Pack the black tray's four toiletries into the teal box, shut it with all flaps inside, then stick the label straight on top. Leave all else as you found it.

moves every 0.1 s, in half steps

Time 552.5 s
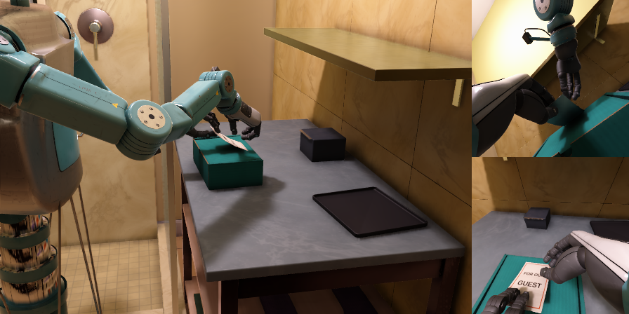C520 R505600573478575562597522507012t515533624i521560625m504560625e457570476 L487601575583550524452586486000t515457622i521447624m504446624e398594624

R486522544500498500500e500482530 L487522496
R488518532e499488522 L492516497
R493512521e500490514 L496512499
hold
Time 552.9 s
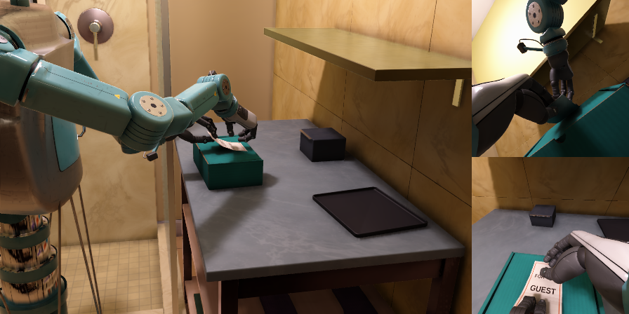C520 R503603579478575562597523508012t515533624i521560625m504560625e457567481 L486604575583550524452586486000t515457622i521447624m504446624e396594623

Li500508496m500502499
hold
hold
R500504500
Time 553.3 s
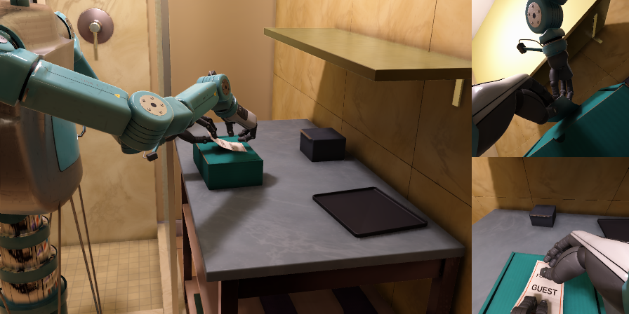C520 R503603579478575562597523508012t515533624i521560625m504560625e457566481 L486604575583550524452586486000t515457622i521447624m504445624e396594623

R500508502e502496498
R500514502e504494497 L500502500
R502520500e502496498 Lt501498500i499506498
R500524498e500500498 L502504502t500499500i500502499m500501500
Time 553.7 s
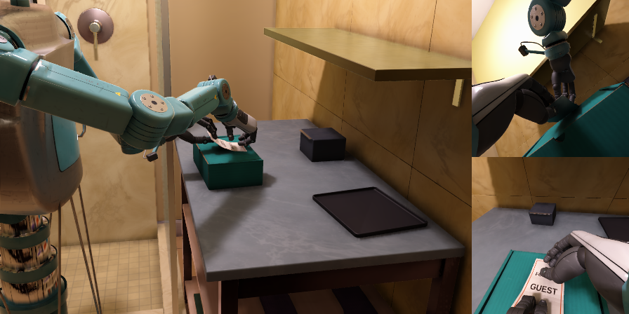C520 R503607579478575562597523508012t515533624i521560625m504560625e457566481 L486605575583550524452586486000t515458622i521447624m504445624e396595623

R500524500e498500498 Lt500501500i500499500m500499500
R500522500e500498500 Lt500501500i500499500m500498500
R500518500500500500500e500498500 Lt500502500i500498500m500498500
L502502500499498504500t500503500i500498500m500497500
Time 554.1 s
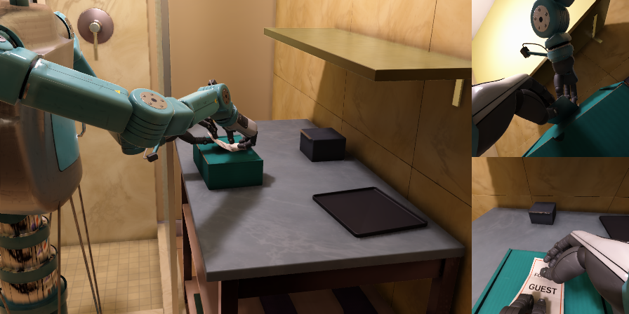C520 R504609579478575563597521508010t515533624i521560625m505557623e458565481 L486605575583551524451586486000t515459622i521445624m504443624e396594623

Rm499504503 L502502502497498510500t500504500i500497500m500496500
Rm499506503 L504500501495500521500t500504500m500497500
R496514499m499507504 L506498503492500529500
L506498501490500534500t500502500
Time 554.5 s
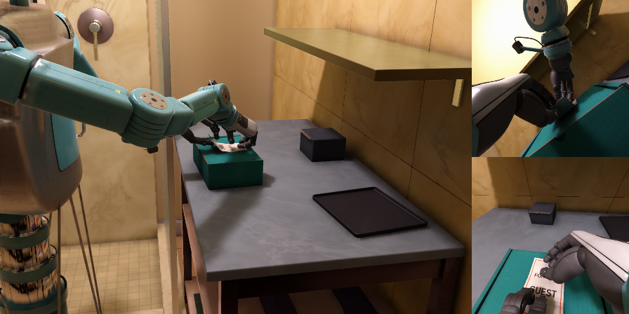C520 R504609579479575563597521508010t515533624i521560625m505557623e458565481 L486606575573565522438576482008t515463622i521442624m504440624e397594624

Rm498508504 L506498501491500536500
Rm498508504 L506498501491500536500e525488505
Rm498509505 L504500501490500534500
L496500499493500525500
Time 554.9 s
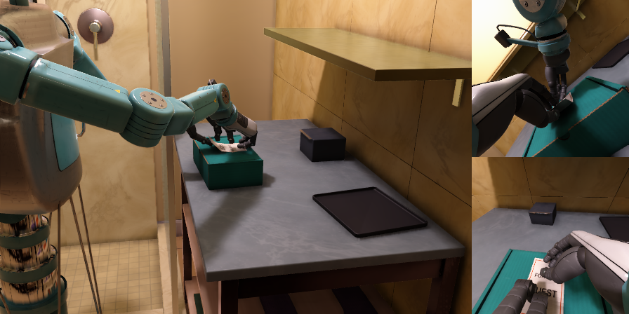C520 R504608579479575563597521508010t515533624i521560625m504557624e458565481 L486606575555582517421557478009t515464622i521442624m504440624e402592624

Rm499510505 L487500496496502515500t500499500
Rm499511505 L475500495499500504500
R498518498 L463498493501500494500t500501500i500499500m500499500
Rm499512505 L450500490504500483500t500503501i500497501m500498500
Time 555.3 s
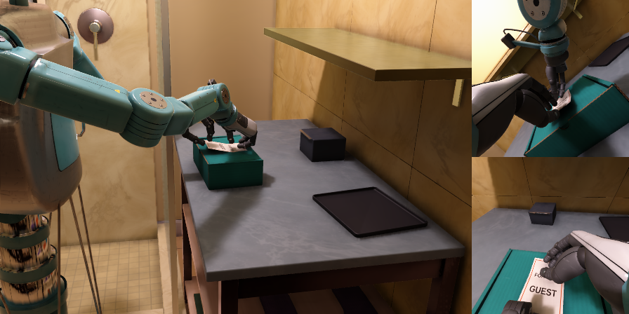C520 R504608579479575563597521508011t515533624i521560625m504557624e458565481 L480606574554582516421557478009t515464622i521442624m504439624e400592624

L440502490507500475500t500505502i500496501m500498501e454510506
Rm498513505 L436500490508500473500i500496501m500498501e454508506
Rm498514505 L442500492507500475500t500503501e458506504
L467502494504500485500
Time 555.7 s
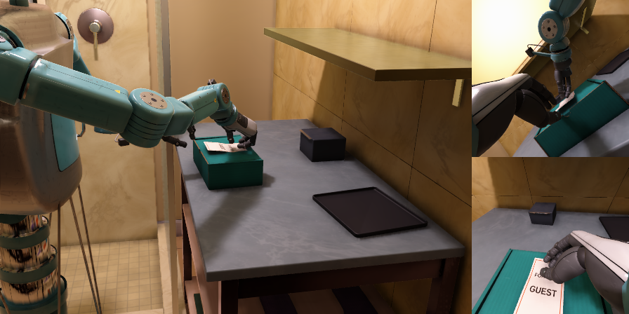C520 R503608579478575563597521508011t515533624i521560625m504558625e458565481 L467605572569570520433571481017t515469624i521437625m504437625e390594626

Rm499515505 L490502499t500501500
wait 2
Rm498516505
hold
Rm498516505 L504502501
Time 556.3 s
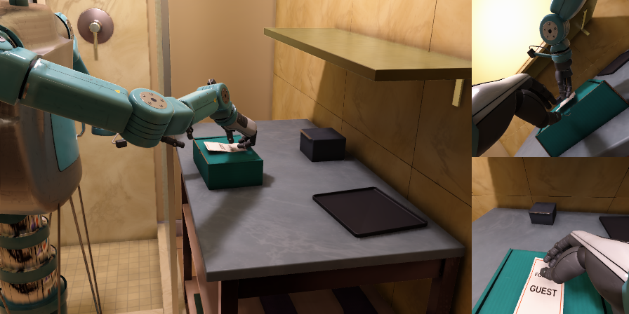C520 R503608579478575563597521508011t515533624i521560625m504559624e458565481 L467605572569569520433572481017t515469624i521437625m504437625e389594626

Rm498517506 L506502503
hold
hold
Rm499517506
Rm499518506
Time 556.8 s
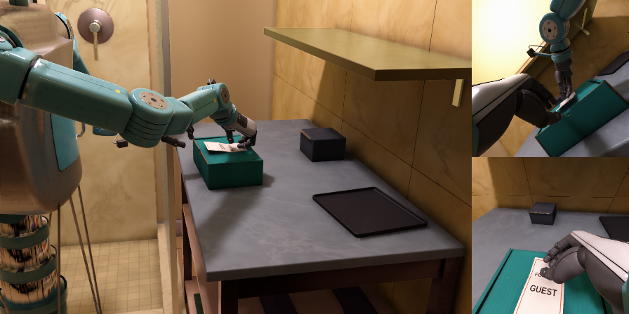C520 R503608579478575563597521508011t515533624i521560625m504559624e458565481 L467605572569569520433572481017t515469624i521437625m504437625e389594626

L502508502500500498500
Re500498502 L500516500501500494500
R500518500m498519506 L500532500502500488500
R500516500e502492502 L500550500506502481500
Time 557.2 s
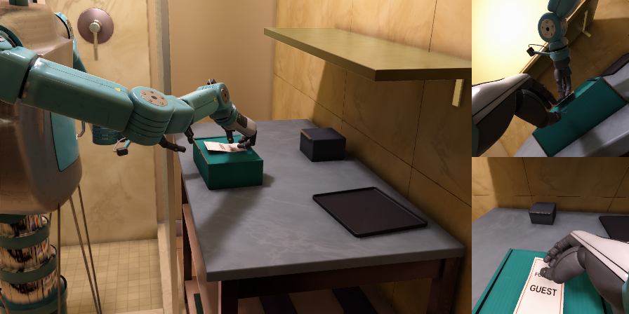C520 R503608579478575563597521508011t515533624i521560625m504559625e458564481 L467610572574564521438577482017t515469624i521437625m504437625e388595625

Re504492499 L500562502507502477500
R502514500 L500566502507502475500
Re502494502 L506552501505502479500
Rm498519506 L517530504503502490500
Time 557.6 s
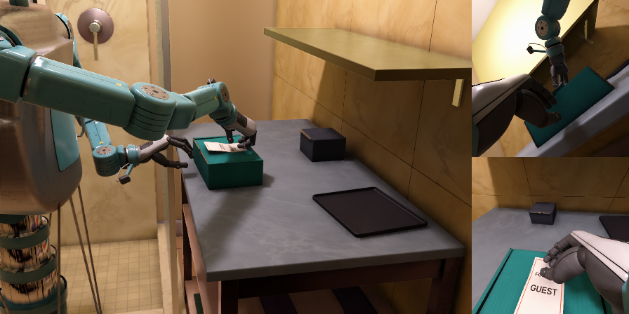C520 R503608579478575562597522508012t515533624i521560625m504560625e459561481 L468621572583550523452587487017t515469624i521437625m504437625e386597622

R500514498m499519506 L523512507
R498514498 L523504509
R487516496e503502490 L519500506
R471516492e501512480 L511500505
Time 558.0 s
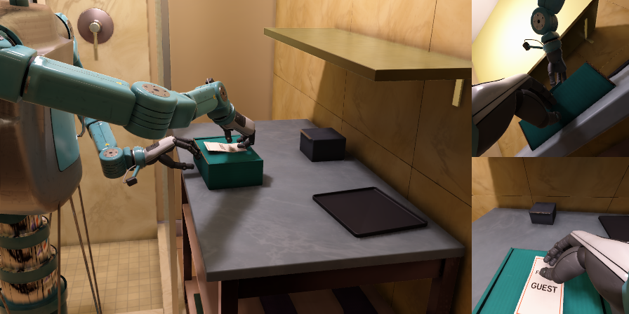C520 R501607579479575563597521508015t515533624i521560625m504566627e460560479 L472621573584550522452587487017t515469624i521438625m504437625e388597622

R458520487m499515505e497524474 L504502501
R452524486m498508503
R448528487m498499501 Li500498500
R448530487m496493500 Lm500498500
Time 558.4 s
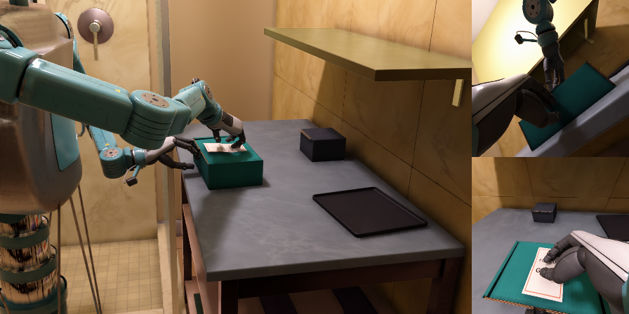C520 R493607576480575564598519508022t515533624i521560625m507579630e460564473 L472622573584550522452587487017t515469624i521438625m504438625e388597622

R448528487m496490499 Li500498501
R448530487m495486499 Lm500498501
R450532486m494472496
R462530489m494477496 Li500497501m500498501
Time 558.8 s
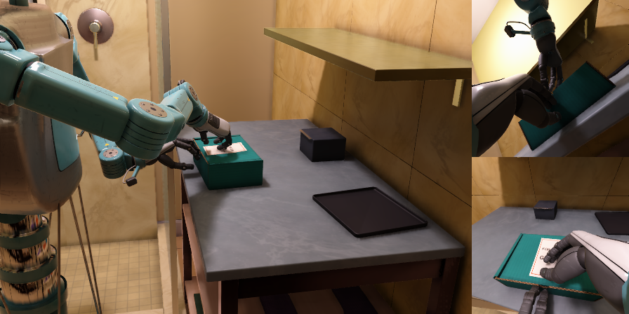C520 R485607574481575564598518508019t515533624i521560625m505573630e459567469 L472622573584550522452587487017t515469624i521438625m504437625e388597622

R479524495m498480494
Rm498477492
Rm499478492 Lm500498501
Rm500493497
